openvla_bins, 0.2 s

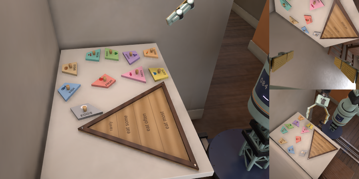R 48 -279 811, -70 71 -1, 65 63 -43, 176. Camera 698, 0 -76 -65

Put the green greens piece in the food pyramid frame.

128 128 128 128 128 128 197
